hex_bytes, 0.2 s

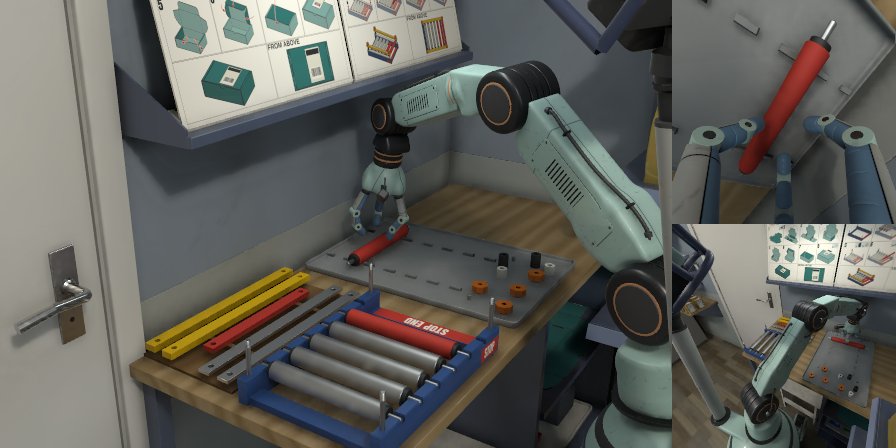R 81 622 1550, -13 99 9, -81 -16 56, 51, tips 0 -33 147, 29 17 146, -29 17 146. Base. Camera 1527, 0 37 93, 100 1 0

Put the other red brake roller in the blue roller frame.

800800800808804807A58800800800800800800800800800800800800
